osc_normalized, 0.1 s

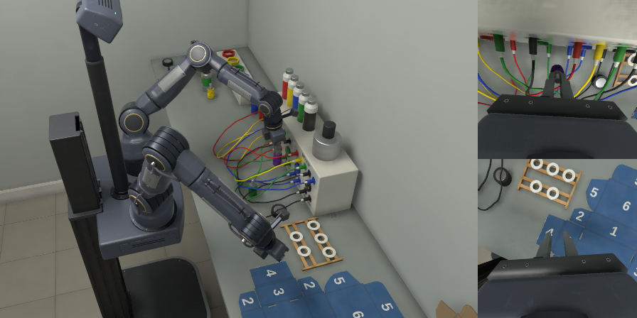R 391 -459 159, 41 22 -88, 47 -88 0, 23. L 566 6 159, 17 0 -98, -1 -100 0, 10. Base. Camera 19 -1293 1301, 22 73 -65, 96 -29 0

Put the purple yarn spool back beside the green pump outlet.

[0.000, 0.000, 0.000, 0.000, 0.000, 0.000, 0.57, -0.002, -0.002, -0.087, 0.000, 0.000, 0.000, 1.00, 0.000, 0.000, 0.000]
